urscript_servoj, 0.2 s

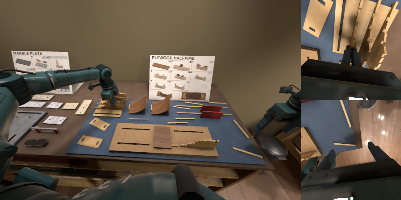R joints 101 64 -105 94 -86 85 16, 470 -378 1012, -1 -1 -100, 21 -98 1, 96. L joints 85 54 -98 80 89 -77 -53, 520 358 929, 0 0 -100, 98 19 0, 6. Torso joints 448. Base. Head 15 41. Camera 111 21 1384, 73 19 -66, 25 -97 0
servoj([1.7671, 1.1250, -1.8406, 1.6363, -1.5002, 1.4860, 0.2875]) # right
rq_move(32) # right
servoj([1.4800, 0.9417, -1.7119, 1.3921, 1.5523, -1.3490, -0.9181]) # left
rq_move(242) # left
set_torso([0.448])
set_base([0.000, 0.000, 0.0000])
set_head([0.2550, 0.7239])

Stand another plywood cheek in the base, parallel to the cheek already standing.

servoj([1.5075, 0.9488, -1.6970, 1.4109, 1.5590, -1.3872, -0.9090]) # left
rq_move(254) # left
set_base([0.000, 0.000, -0.0001])
